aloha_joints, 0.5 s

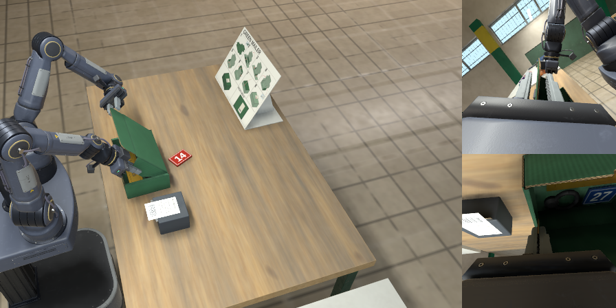R joints -69 15 -43 131 -70 25 87, 425 -111 131, 63 -1 -77, 4 100 2, 2. L joints 8 32 -13 103 67 106 1, 408 122 242, -14 -98 16, -78 1 -63, 26. Torso joints 430. Base. Camera 295 -1240 1350, 29 64 -72, 92 -38 3
[0.133, 0.553, -0.231, 1.805, 1.177, 1.845, 0.025, 0.24, -1.209, 0.264, -0.759, 2.288, -1.220, 0.433, 1.519, 0.02, 0.430, 0.000, 0.000, 0.000]

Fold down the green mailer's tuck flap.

[0.140, 0.551, -0.209, 1.812, 1.177, 1.823, 0.027, 0.00, -1.200, 0.265, -0.754, 2.284, -1.204, 0.429, 1.500, 0.00, 0.430, 0.000, 0.000, 0.000]
